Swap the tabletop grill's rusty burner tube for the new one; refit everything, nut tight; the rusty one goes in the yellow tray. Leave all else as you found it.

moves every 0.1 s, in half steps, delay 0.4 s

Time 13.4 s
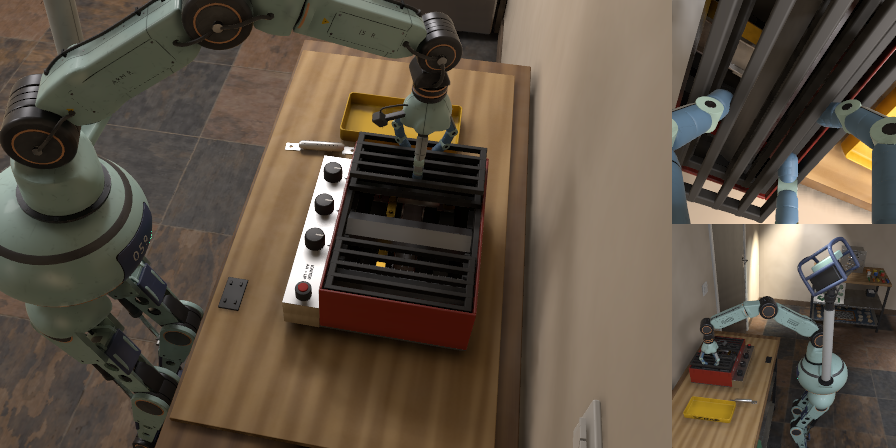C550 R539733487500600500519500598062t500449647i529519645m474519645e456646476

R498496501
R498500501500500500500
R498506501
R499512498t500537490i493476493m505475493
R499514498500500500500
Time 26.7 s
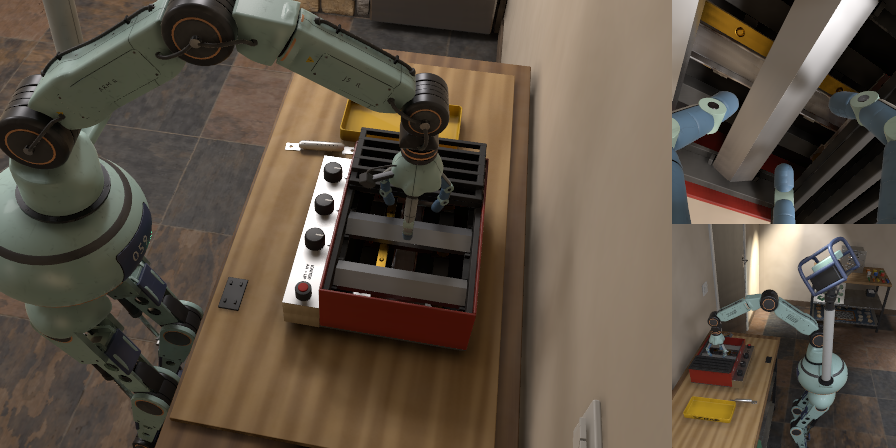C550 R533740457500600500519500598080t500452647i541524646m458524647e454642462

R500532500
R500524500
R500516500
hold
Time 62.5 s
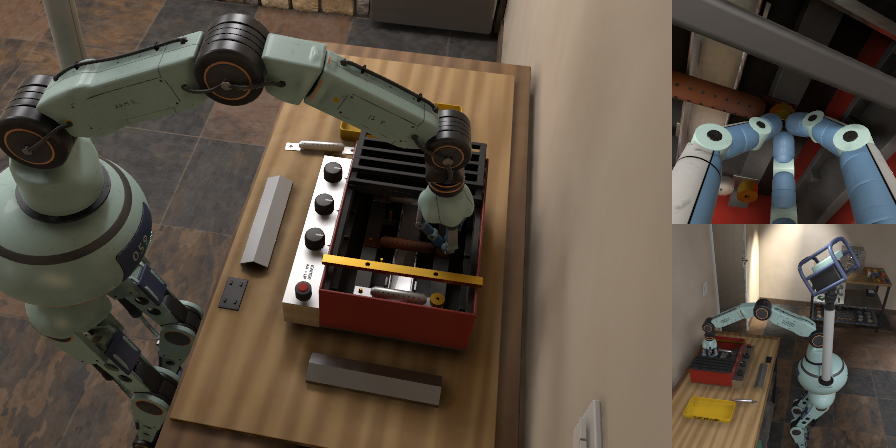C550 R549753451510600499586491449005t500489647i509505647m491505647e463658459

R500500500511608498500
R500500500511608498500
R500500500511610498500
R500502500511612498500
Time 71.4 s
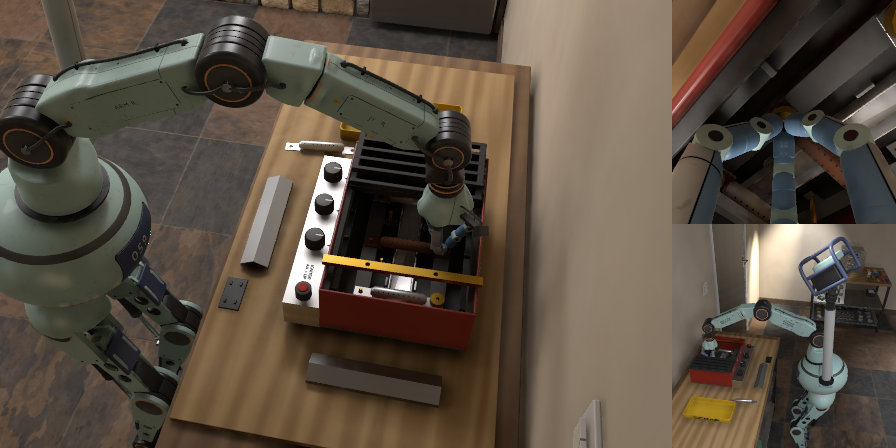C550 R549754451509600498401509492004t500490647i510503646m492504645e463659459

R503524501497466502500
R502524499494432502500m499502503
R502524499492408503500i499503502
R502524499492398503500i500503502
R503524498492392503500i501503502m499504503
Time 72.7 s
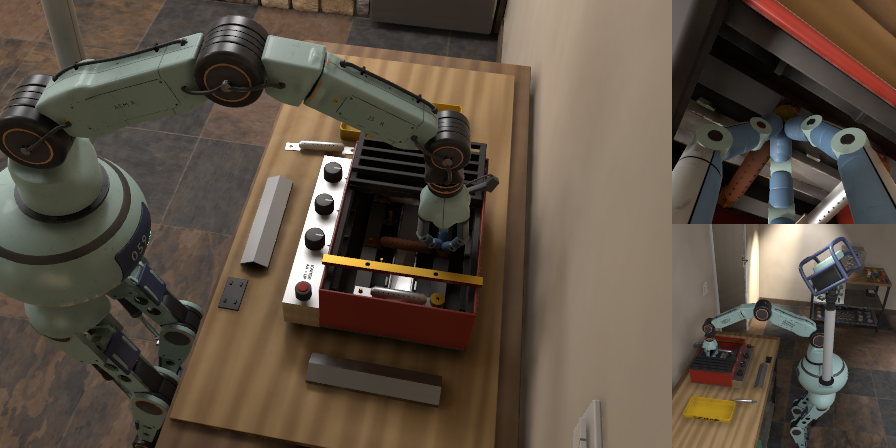C550 R549754451509600499505498400002t500490647i505507646m492501645e463659459

R504524499492388503500i507499502
R504524499492390503500i508499503m496513505
R504524502489390502500
R504524502489390502500i508499503m495512505
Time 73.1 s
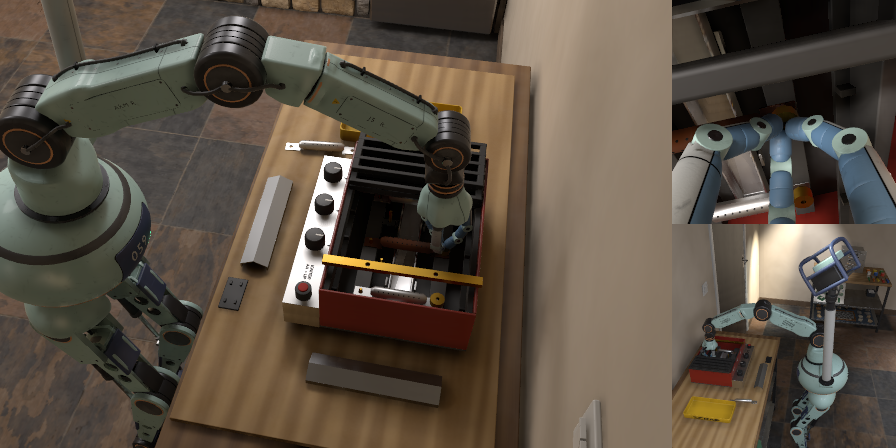C550 R549754451509600498576492436002t500490646i506507646m492502645e463659459

R502524503491388504500i508498503
R502524503491388504500m494511504
R501526504491390504500t500499500i509498503
R499526503491390504500i509499504
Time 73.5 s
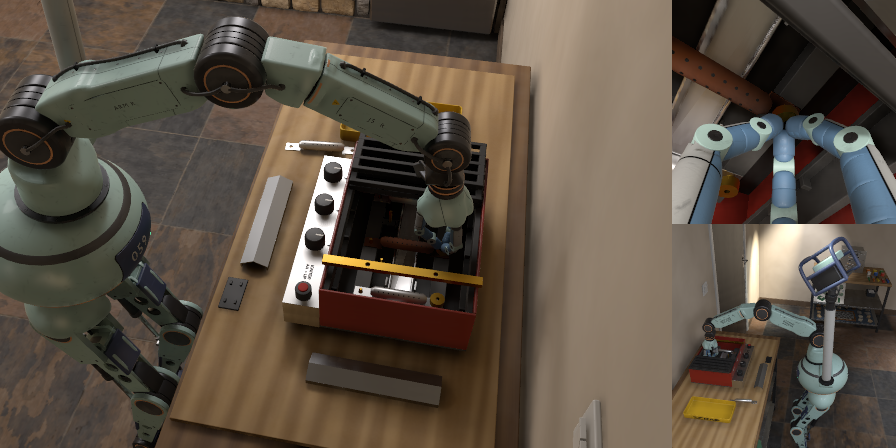C550 R549754451509600499600491501002t500490646i507506646m493504646e463659459

R499526503491390504500m494509504
R498526501491388504500i510499504
R498526501489388505500t500501500i510500505m494507504
R497526499489390505500i511500505
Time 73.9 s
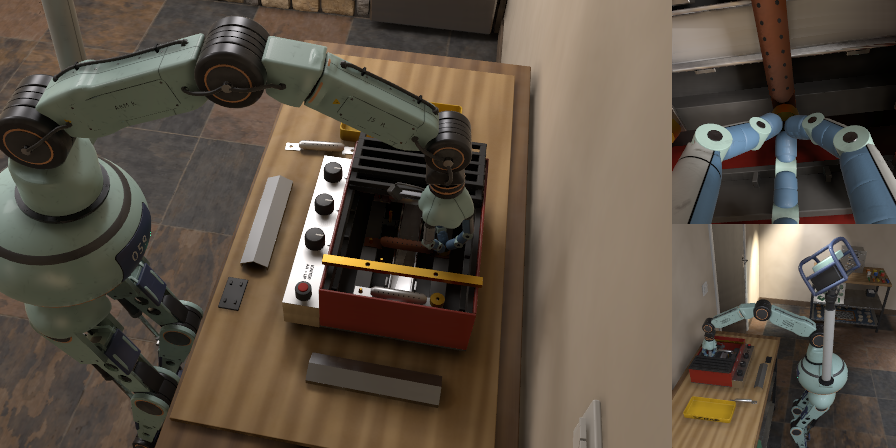C550 R550754451510600498559495580004t500489647i507505645m492507647e463659459

R497526499489390505500m493506504
R497526499489388505500
R499526498489392505500i512500505
R498526497491402504500i512501505m492506504
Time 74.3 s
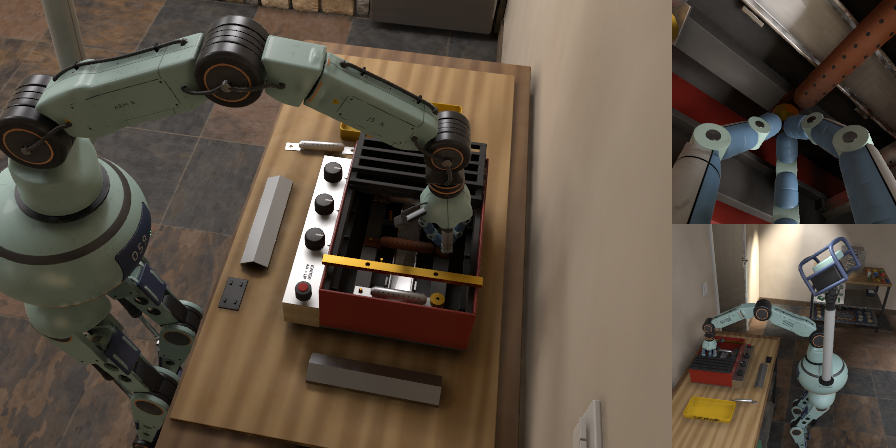C550 R550753451510599499482503598004t500489647i507504646m492507647e463659459

R498528497491418504500m492505504
R499528496495450503500
R501528497497480502500i513502505
Rm491504505
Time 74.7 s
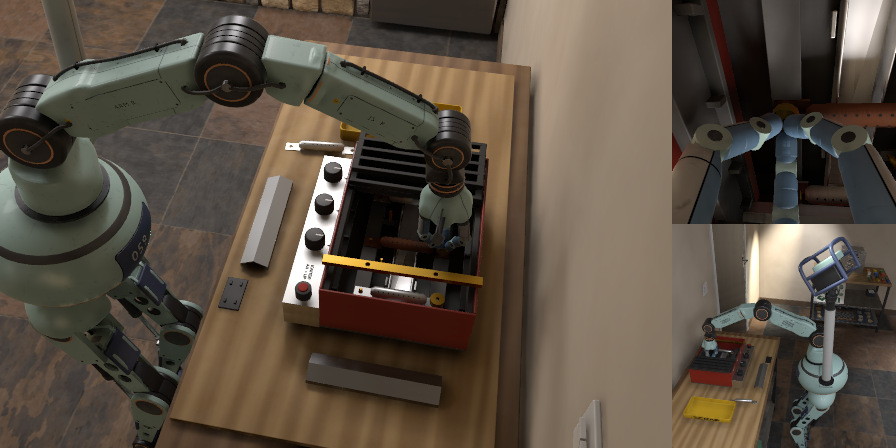C550 R549753452510600499417508555004t500489647i508504646m492507646e463659459

hold
R502526496t500497500i516504505m488505505
R501516494i517505505m487506505
R501506494500502500500i518505505m486505505
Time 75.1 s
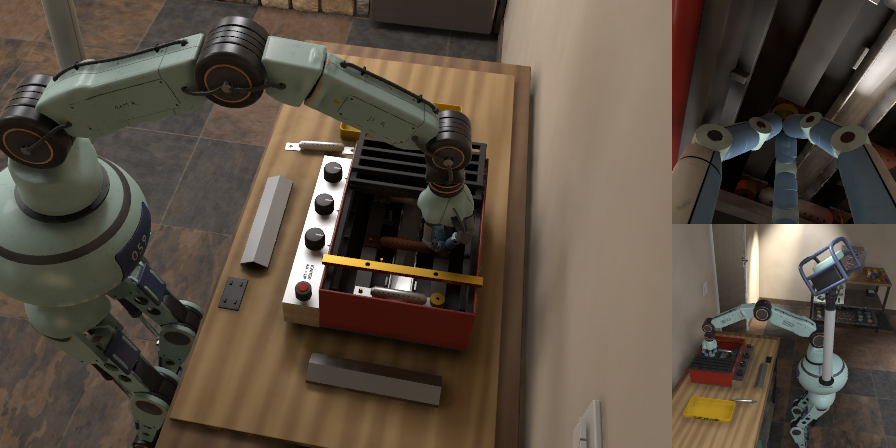C550 R549753452509600499404509528004t500489647i507504646m492507646e463660459

R501500497503524501500i517506504
R500498500504550499500m493502502
R500496500506578498500i499502500m505497498
R500496500508598497500t500503500i487497497m511494496
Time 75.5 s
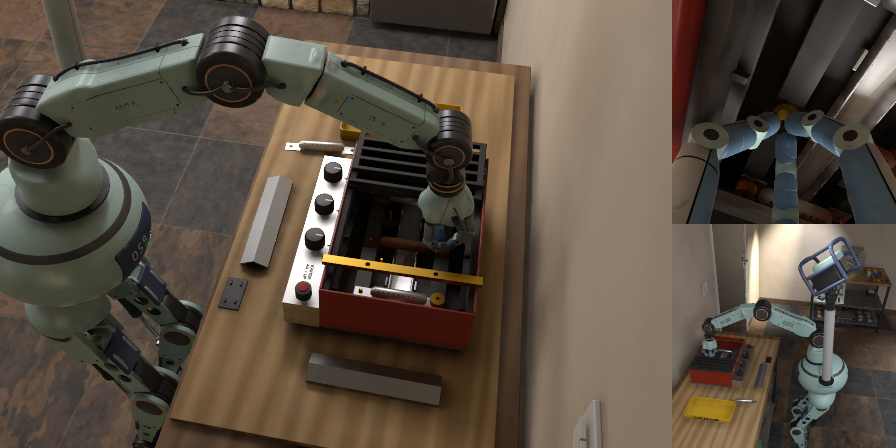C550 R549753451509600499405509529012t500487647i512505647m487509648e463659459

R500500500509610499500t500504498i485496494m512493494
R500502500509610499500t500503500i489496497m506497498
R500502500509610499500t500502499i494497497m505497498
R498500501511612498500t500500501i498499501m500500501
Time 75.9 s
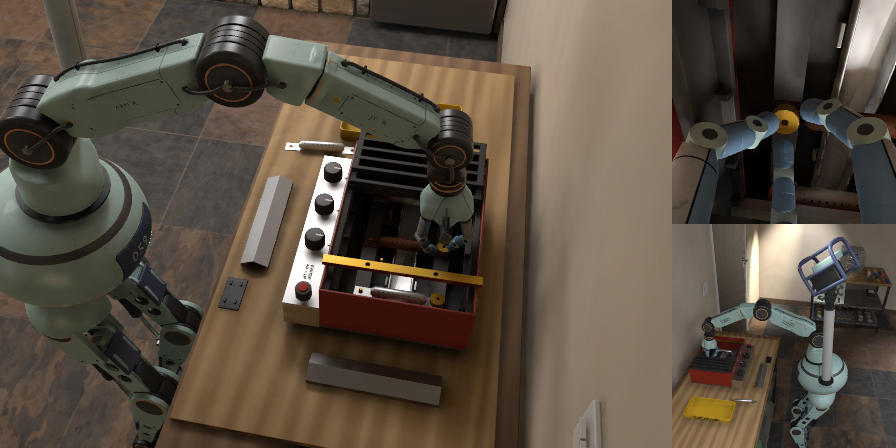C550 R549752451509600499434507575019t500487647i520509649m485508649e463659459

R498502501511608498500t500502499i498499499m503499499
R500502500509610499500t500499501i501501501m499501501
R500502500509610499500i500500501
R500500500511610498500
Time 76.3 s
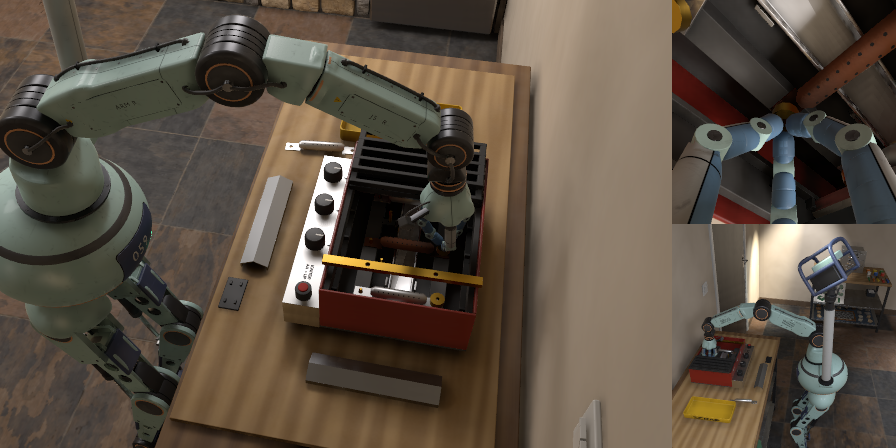C550 R549752451509600499511500599003t500490646i509505646m492504646e463659459

R500500500511610498500
R499502498509612499500
R500502500509610499500
R500500500511610498500
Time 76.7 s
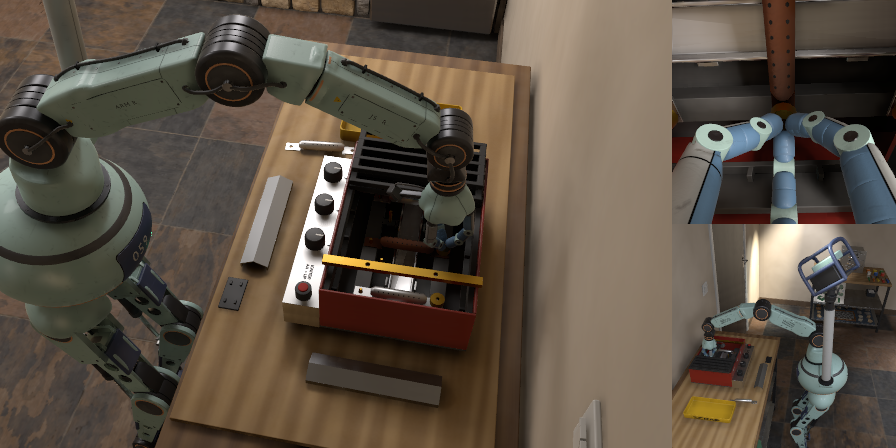C550 R549752451509600499575494566004t500490647i509505647m492505647e463659459

R500500500511612498500
R500500500509610499500
R500502500509610499500
R500502500511612498500
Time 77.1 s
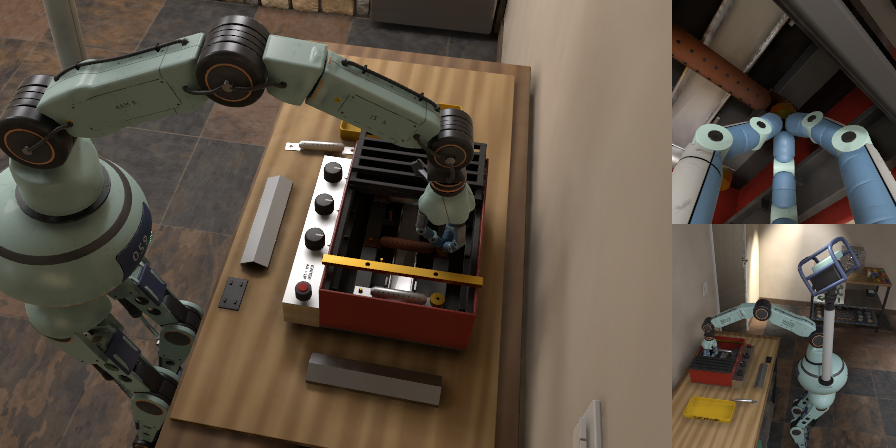C550 R549752451509600499599491489004t500489647i509505647m491505647e463659459

R500502500509612496500
R500500500508610497500
R498500501509610499500
R498500501511612498500
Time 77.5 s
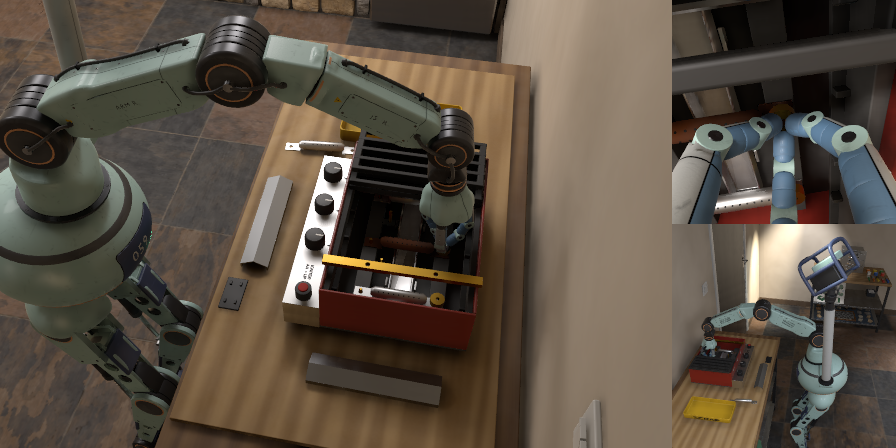C550 R549752451508600499549495413004t500489647i509505647m491505647e463659459

R500500500511610498500
R500500500511612498500
R500502500509610499500
R500502500509606499500
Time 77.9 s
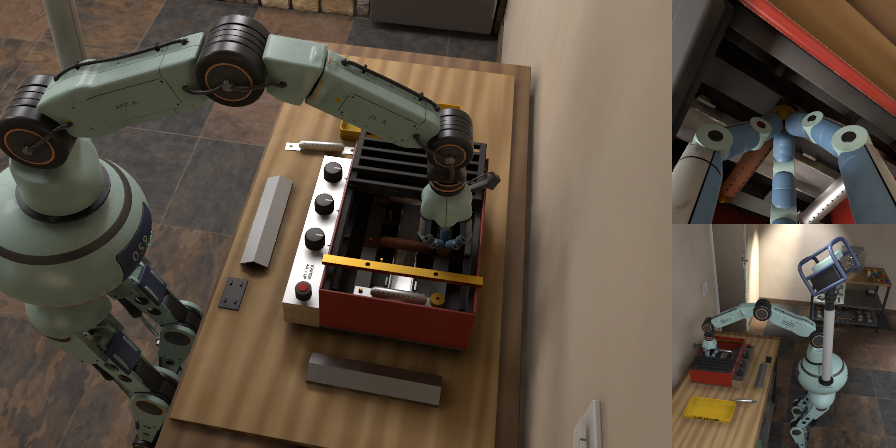C550 R549752451509600499478501402004t500489647i509505647m491505647e463659459

R500506500509592499500
R500510500506570498500
R500518500502538499500
R498526501500512500500i500501500
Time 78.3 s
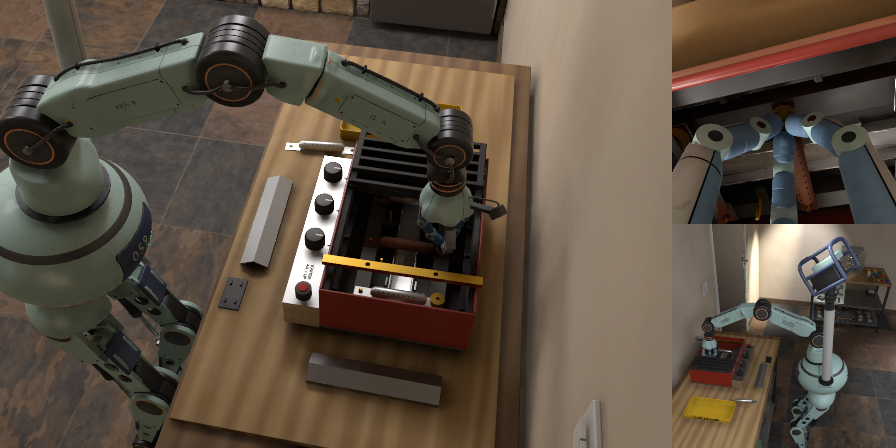C550 R549753451509600499409507460004t500489647i509505647m491505647e463659459

R500526500
R501526502
hold
Ri499504501m498501502
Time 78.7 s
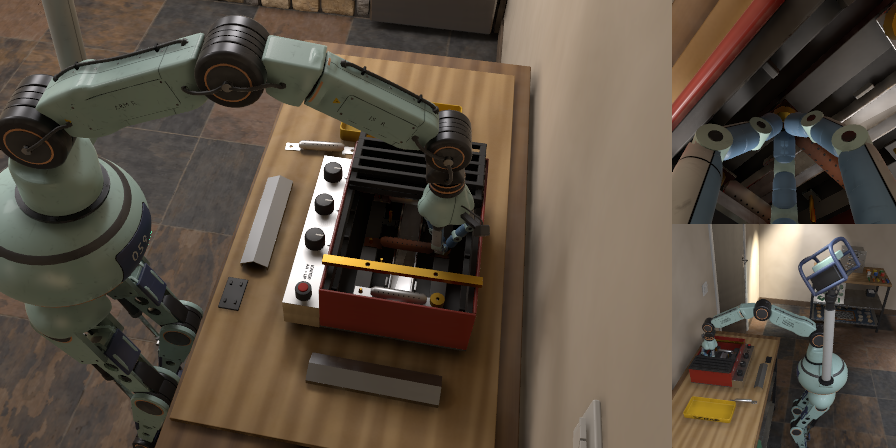C550 R549753451509600499401509491004t500489647i509504646m492505646e463659459

R503524501501494502500m498502502
R503524501497466502500
R503524501494434502500i499505502
R501524502492410503500m498502503
R500524500492394503500
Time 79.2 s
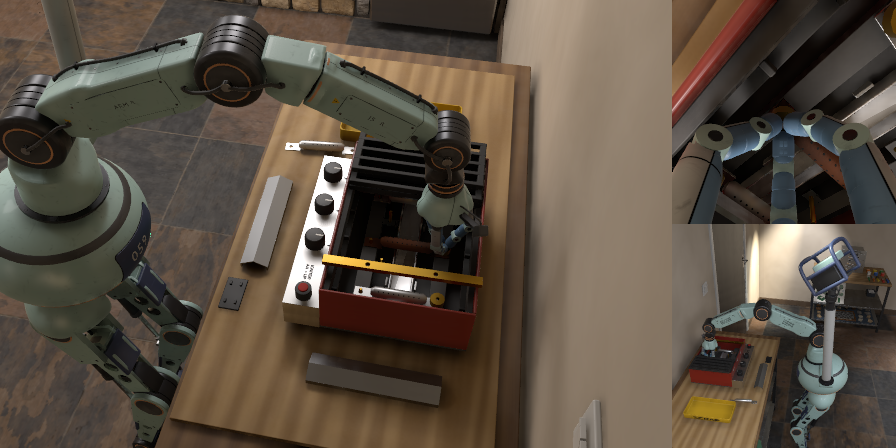C550 R549753451509600499401509491004t500490647i510503646m492504645e463659459

R502524499491388504500
R502524499491390504500m497503503
R502524499491390504500
R502524499491390504500i502502502
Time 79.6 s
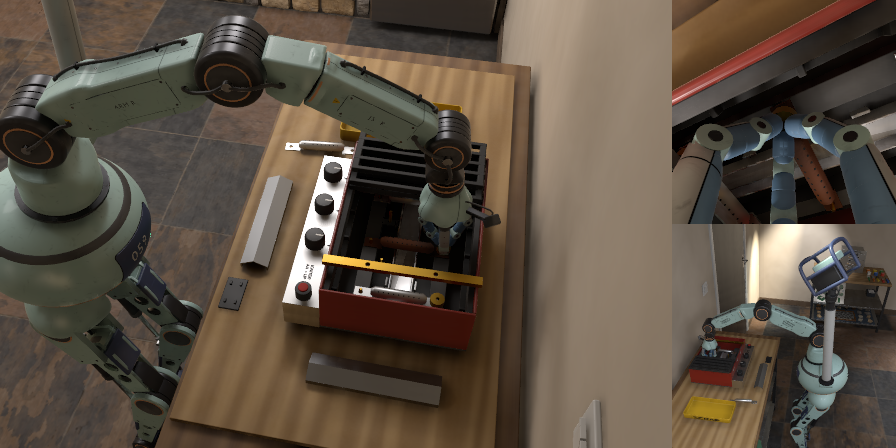C550 R549753451509600498418507443003t500490647i508505646m492504645e463659459

R502522499491390504500t500500499i504502502m496505504
R500522500489388502500m495506504
R500522500489388502500i504500502
R502522499491388504500t500501500i505500502m494507505
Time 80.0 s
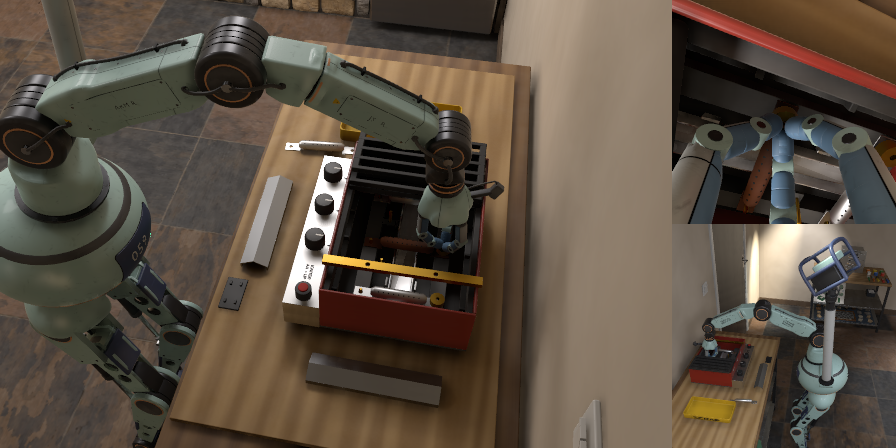C550 R549754451509600499475501403002t500489647i506506646m493503645e463660459

R502522499491388504500
R502522499491390504500i506499502m494508505
R503524501491390504500m493508505
R503524501491388504500i506499502
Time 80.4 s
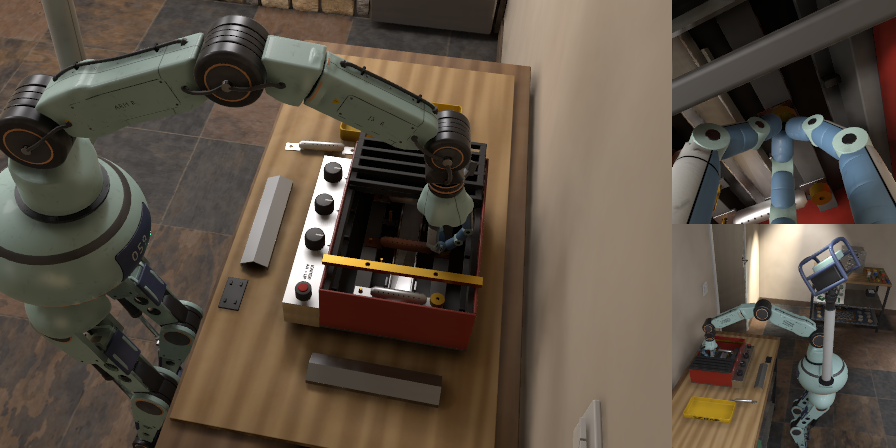C550 R549753451509600499562493422002t500489646i506507646m493503645e463659459

R503524501489388502500i507498502m492509505
R501524502489388502500t500501501i507498503
R501524502491390504500i508498503m492509505
R501524502491390504500i508497503m492509505
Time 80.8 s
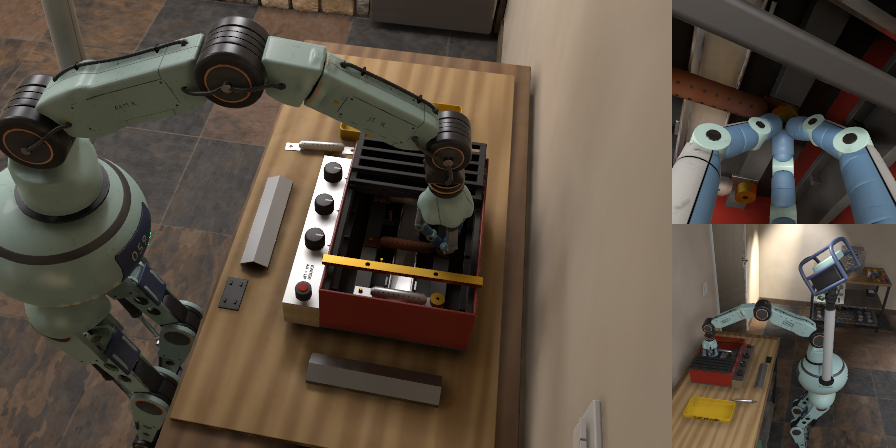C550 R549753451509600499598491481002t500489646i507507646m493503646e463660459

R501524502491390504500t500501500i509497503
R501524502491390504500m492508504
R499524503491390504500i509497504
R498524501491390504500
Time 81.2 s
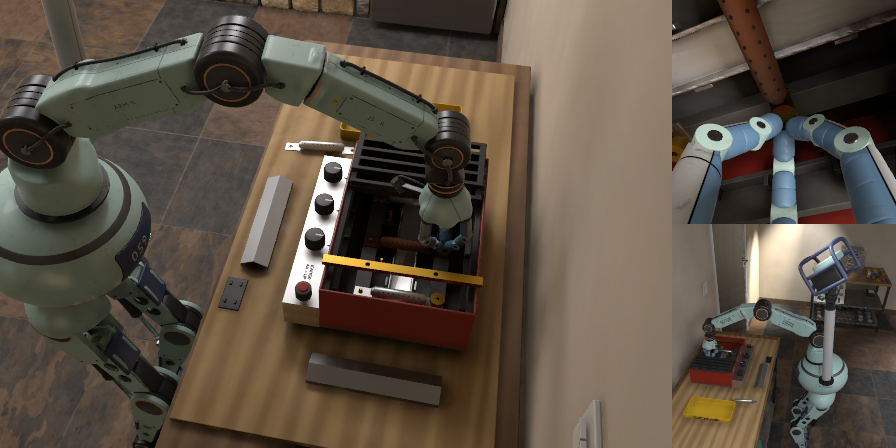C550 R549753451509600498580493559003t500490647i507507646m492505647e463659459

R498524501489388505500t500502499i510497504m492508504
R499524498489388505500i511497504
R499526498491390504500
R499526498491392504500t500503498i511498504
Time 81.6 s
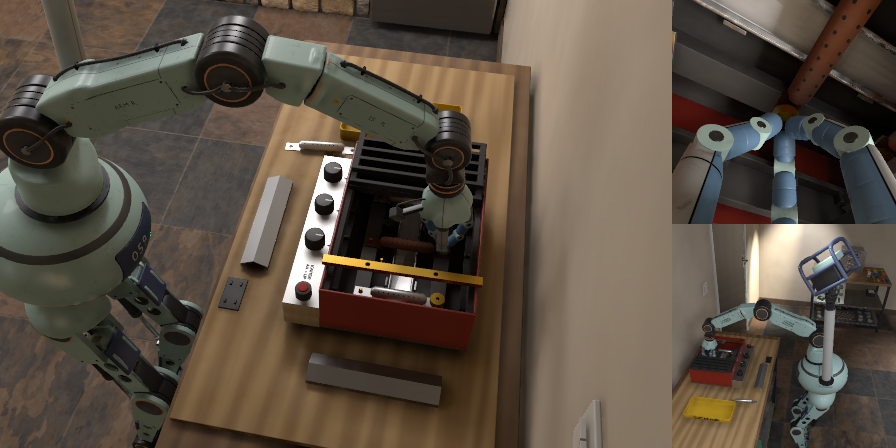C550 R550753451510599499513500599004t500489647i507506645m491505647e463659459

R497526499491402504500t500501499
R497526499491418504500i511500505m493510505
R498526497495448503500t500499500i512500505
R498526497497480502500m494511505
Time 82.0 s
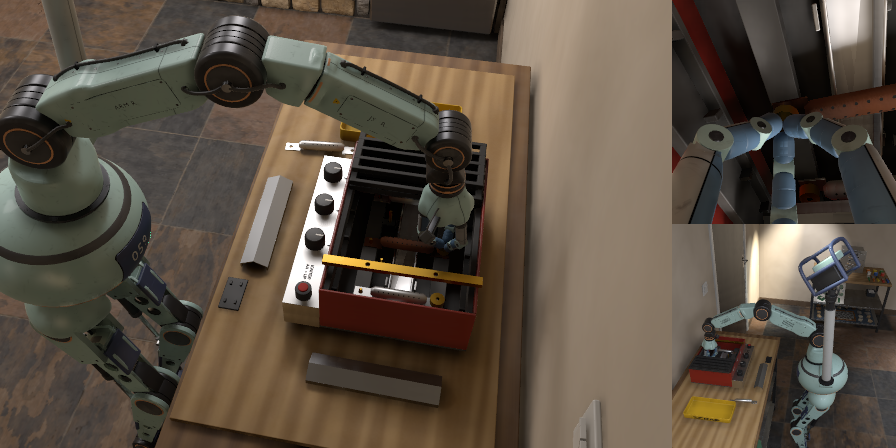C550 R550753451510600499436507577003t500490647i508504646m491505646e463659459

Ri512501505m494512505
Ri513502505
R498524497t500497501i516504505m492514505
R498514497m491515505
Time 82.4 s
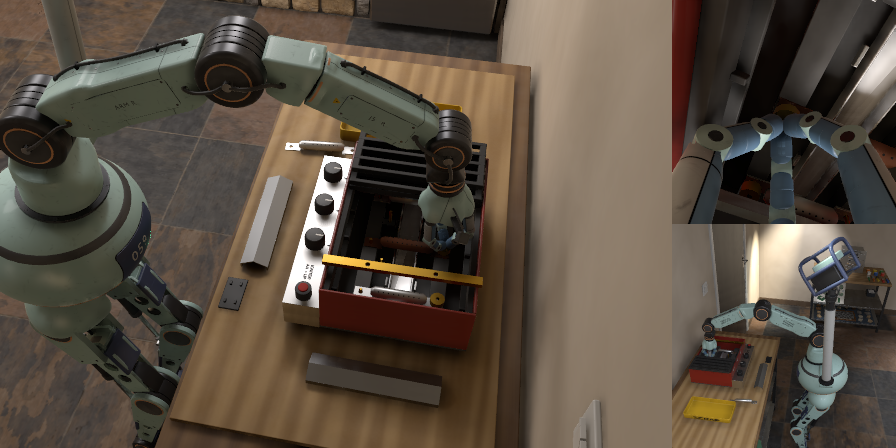C550 R550753451509600500405509530003t500490646i508503646m490503646e463660459

R498504497t500497500i517505505
R499494498i515505504
R500486500498496497500t500495500i510506501m494503500
R500486500498494489500t500492500i500505497m497496497
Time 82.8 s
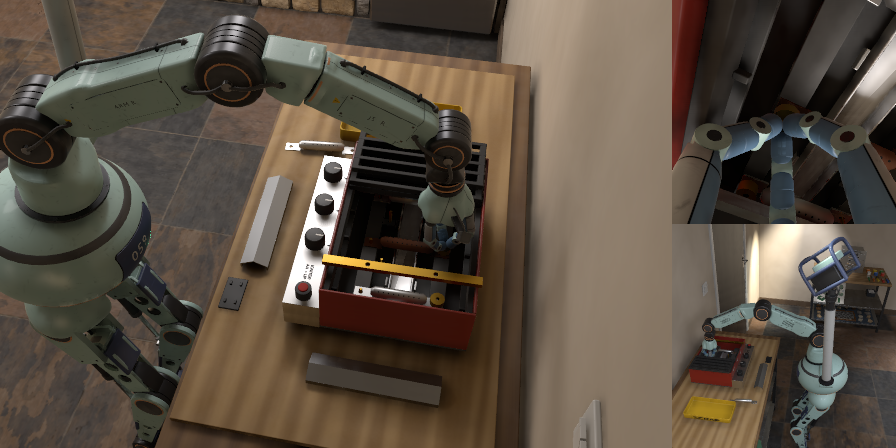C550 R549753451510600499405510529004t500489646i508503646m490504646e463659459

R497494499497492488500i496503497m499494496
R496500501496492486500i495501498
R497500502495490484500i497500499
R498498501496492486500m500499500
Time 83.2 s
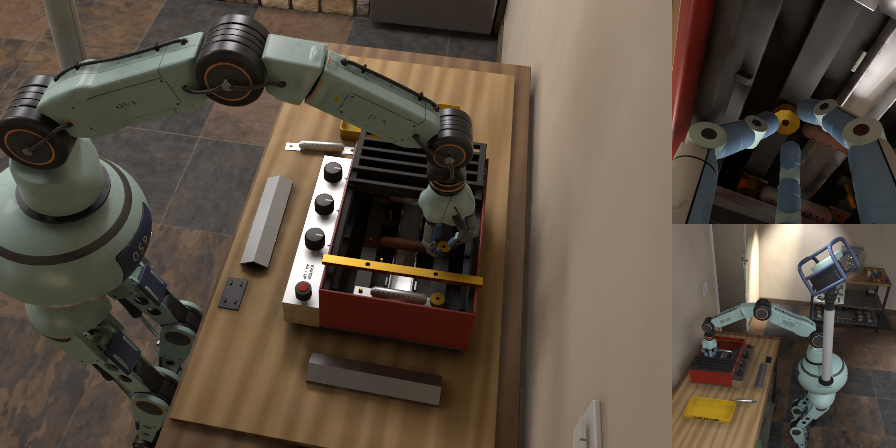C550 R550752451510599498404510527027t500486647i524508650m482517650e462658459

R500500500498496489500
R500502500498498494500
hold
hold
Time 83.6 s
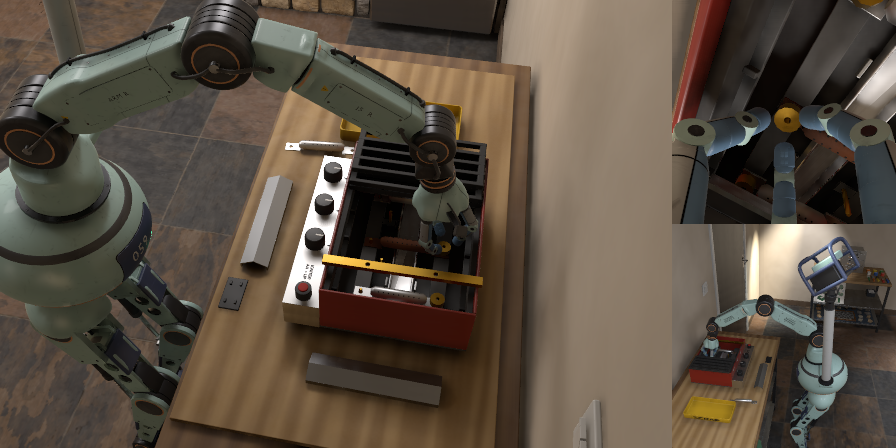C550 R549751451521598496405521521028t500479647i520511647m481511647e459650460

R498506501
R498512501
R499522498
R499528498
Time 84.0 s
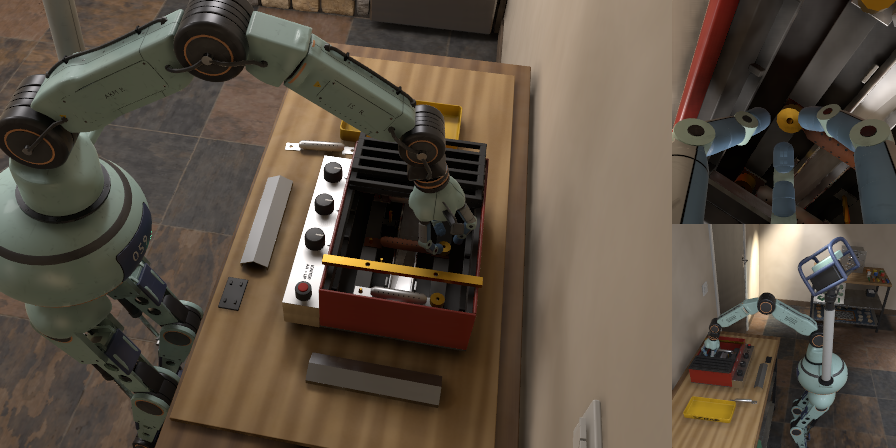C550 R549750451526597495405526519027t500479647i519511647m481511647e457648460

R499524498
R500516500
hold
hold
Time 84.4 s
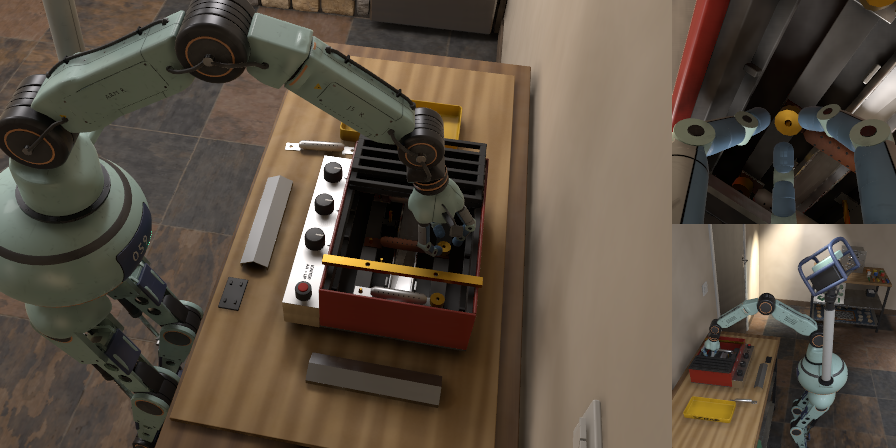C550 R549753451526597495405526519027t500479647i519511647m481511647e458649460

Rt500505500i495497500m505497500
R500502500
Rt500505500i495497500m505497500
Rt500502499i497498498m503499498
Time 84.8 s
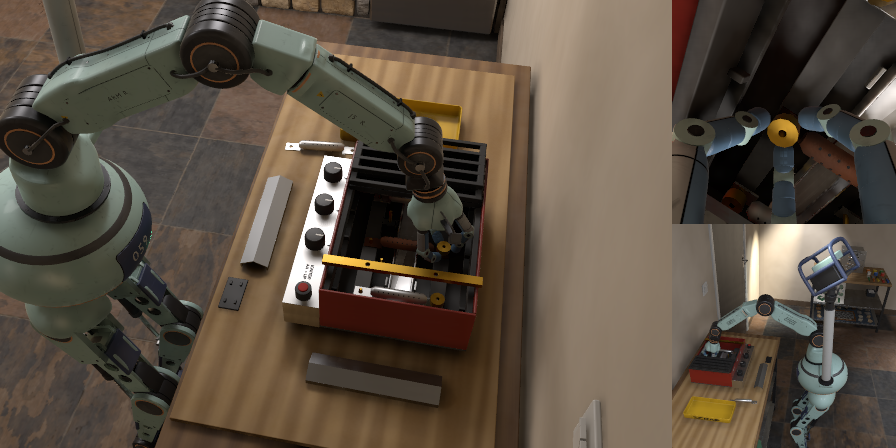C550 R549757451526597495405526519027t500479647i519511647m481511647e459651460

Rt500505497i493496496m507496496
Rt500507496i490495495m510495495
Ri491495496m509495496
hold
hold
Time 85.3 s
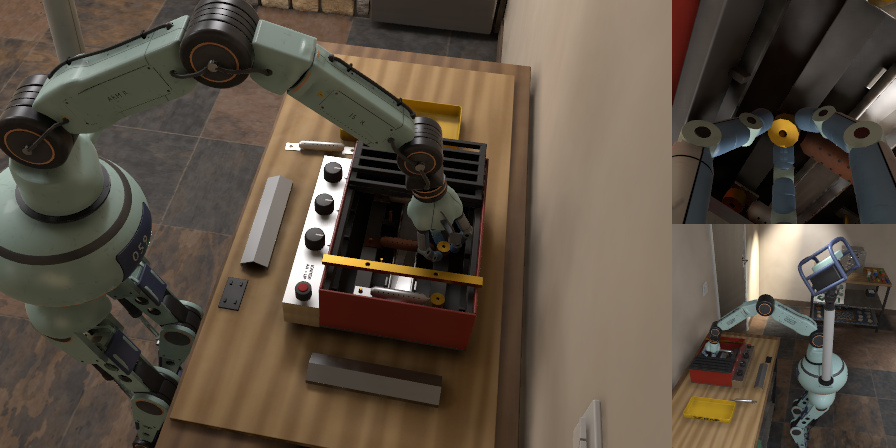C550 R549756451526597495405526519022t500481648i517509648m483509648e459651460

R498496501
R498490501
R500484500
R500478500
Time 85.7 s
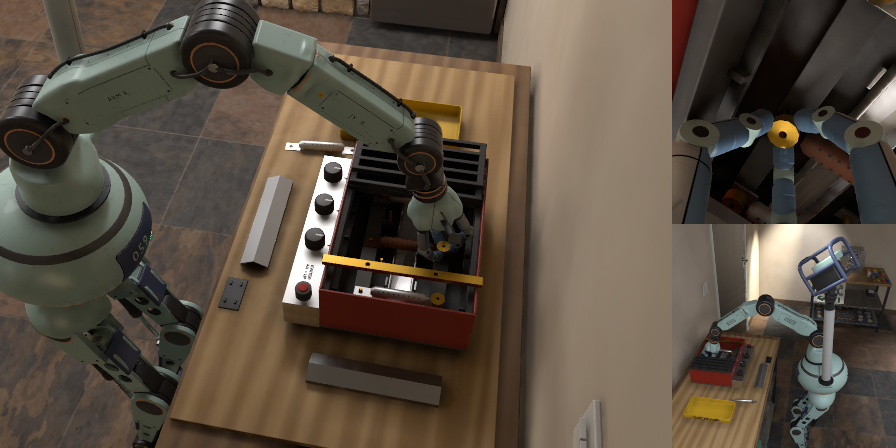C550 R549757451526597495405526519020t500482646i516509647m484509647e459651460

R500464500
R500450500
R496432498
R487422494500504500500
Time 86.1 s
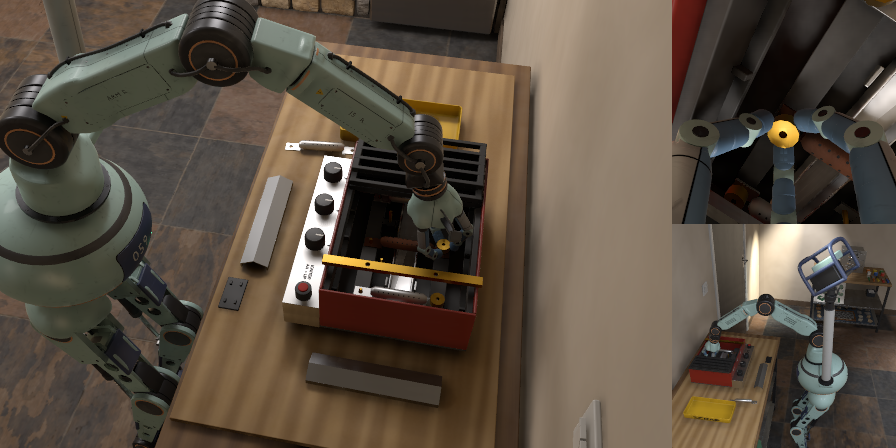C550 R549754451526597495405526519020t500482646i516509647m484509647e458649460

R465424487501510502500
R442438478501514502500
R417458468499522503500
R397478460501528504500
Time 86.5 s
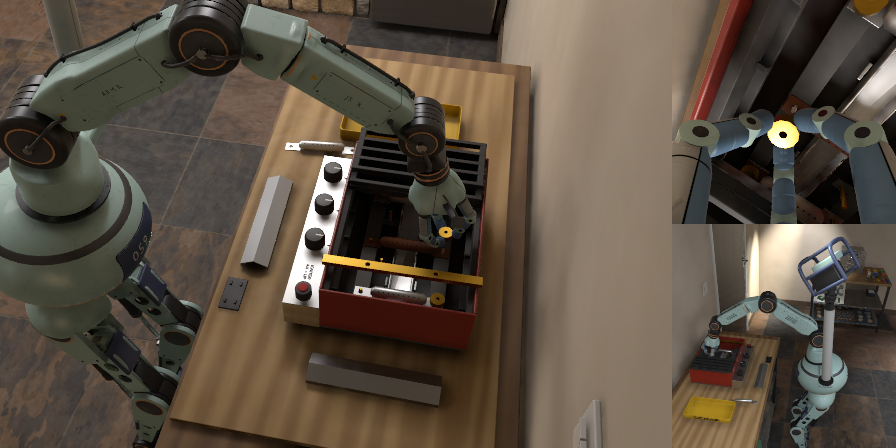C550 R549744451526597495405526519020t500482646i516509647m484509647e455644460

R386492458502532503500
R382498455501532502500
R381500456499532503500
R379500455499532503500
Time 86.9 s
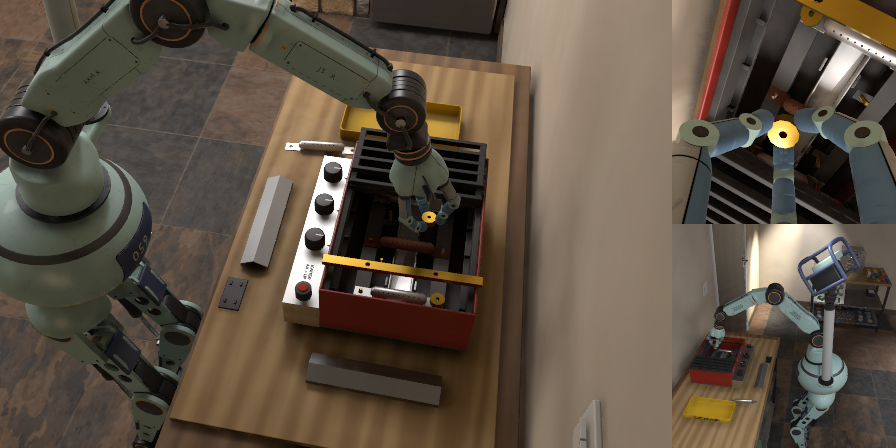C550 R534730445524597492409525532020t500482646i516509647m484509647e440628459

R383502457499532503500
R383504457499532503500t500506498i491496496
R383512457498532501500
R385524456498532501500
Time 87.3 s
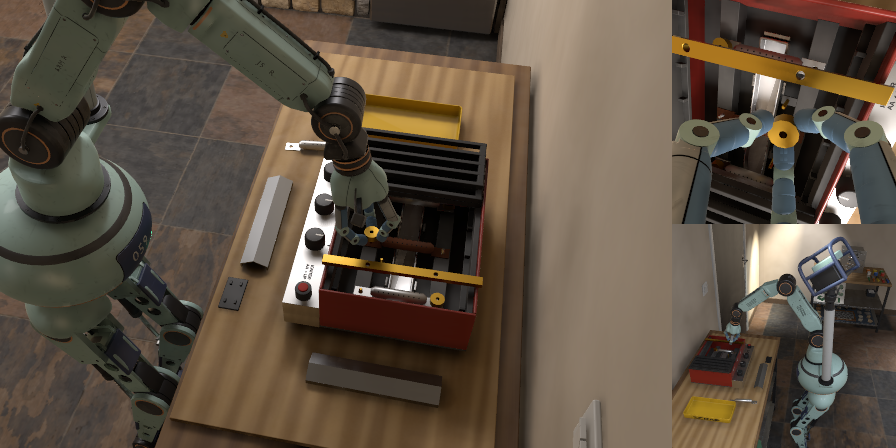C550 R511729436522597488417525551020t500482646i516509647m484509647e428619458

R400546460498528501500
R416566467498524501500
R444582480498516501500
R468586488498510501500
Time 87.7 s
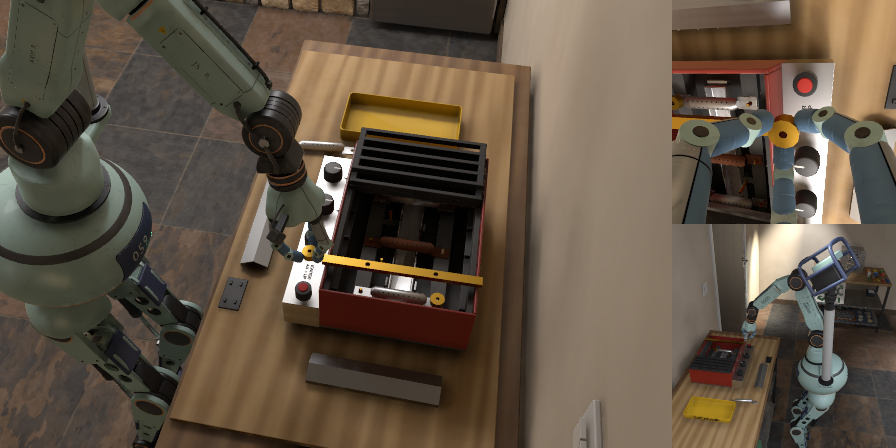C550 R482731425518597483434525571020t500482646i516509647m484509647e411610458

R487582494
R496572498
R500564500499500498500
R500554500
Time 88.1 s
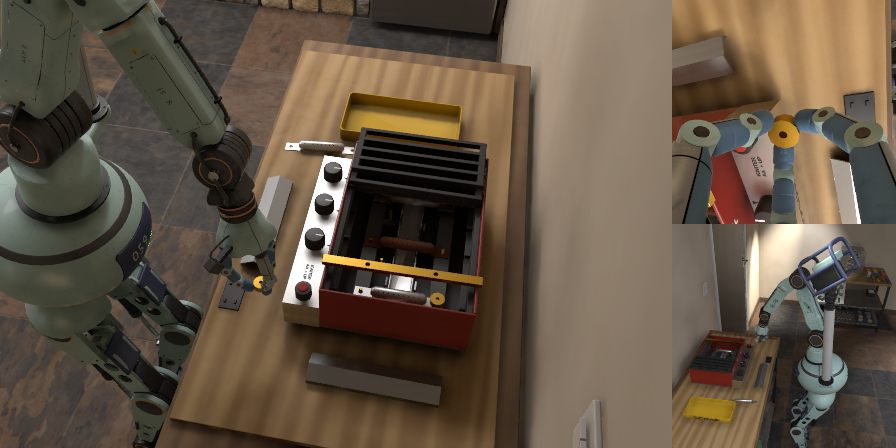C550 R467744419515597480445525579020t500482646i516509647m484509647e413612454

R501546502m509494495
R503536501
R503524501
R500514500
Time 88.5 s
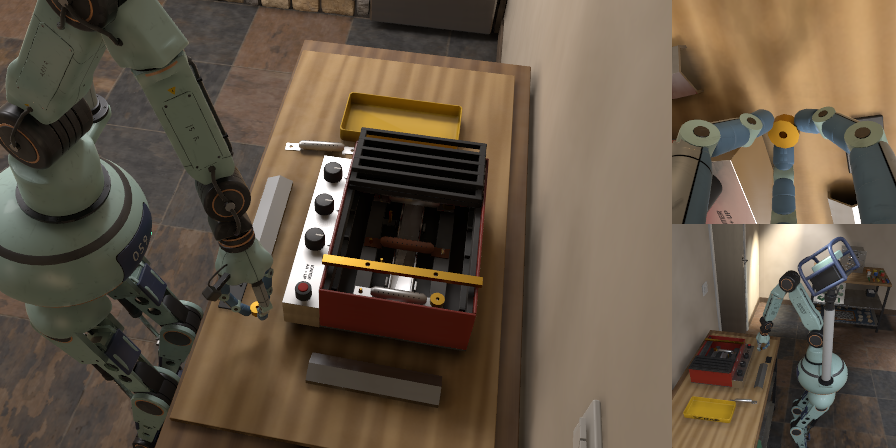C550 R465760418514597479446526580020t500482646i516509647m484509647e426620448

R500508500
R500504500
R502504499
Ri492497497m510497496
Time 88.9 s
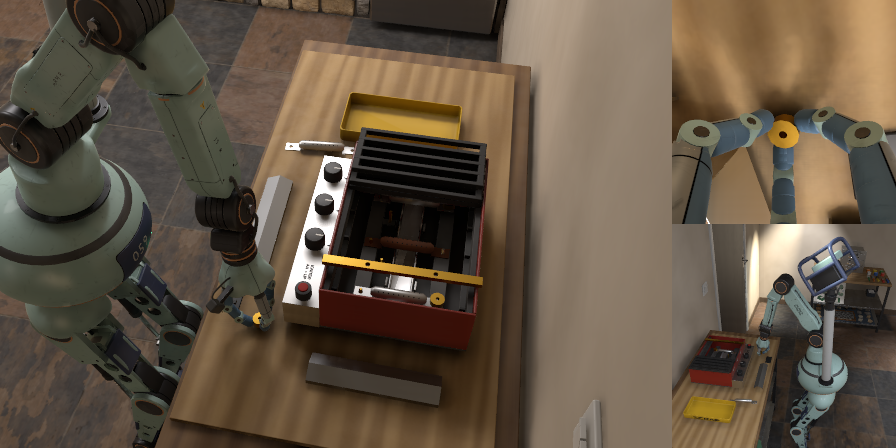C550 R465769419514597479446525580020t500482646i516509647m484509647e433625445

hold
Rt500506497i493498497m509497496
Rt500505498i495499498m508498497
Rt500503499i497499499m505499499
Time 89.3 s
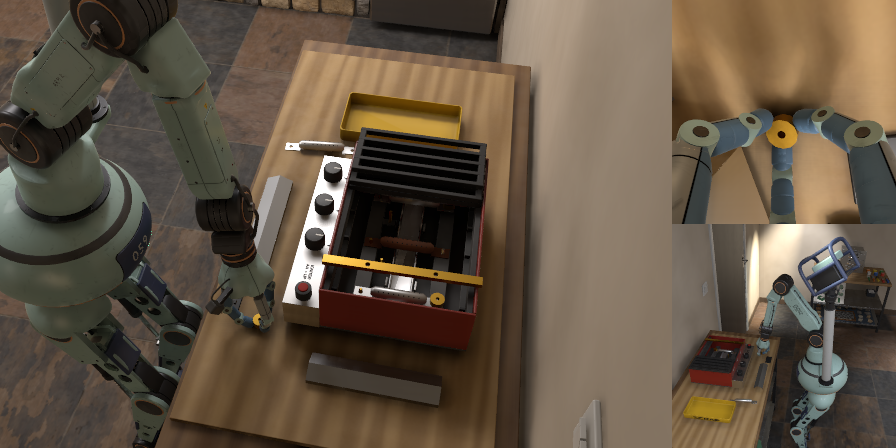C550 R465769419515597479446526580020t500481647i515508646m483508646e434626444

Rt500501500i499500500m502500500
Rt500499500i501501500m499501500
Rt500497500i503502500m497502500
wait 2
R502500499m497502501
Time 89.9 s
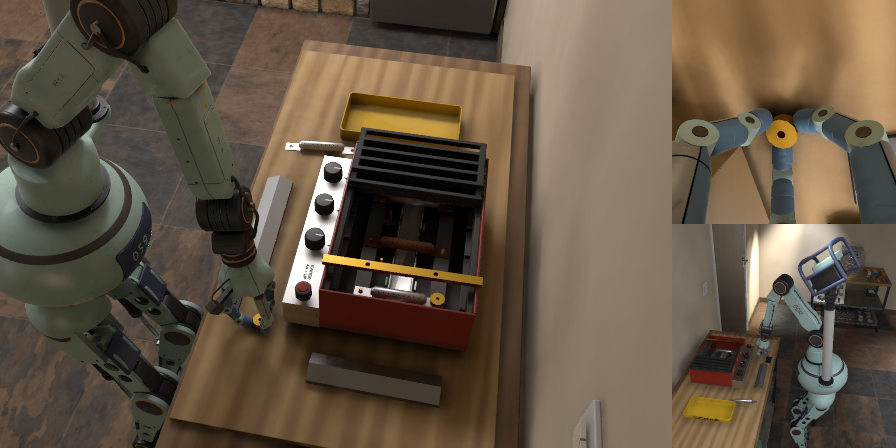C550 R465769419515597479446526580021t500480647i516508646m483508646e434626444

R501490497i503502502
R501478497i503502502m496502502
R500466500m499501501
R498458501
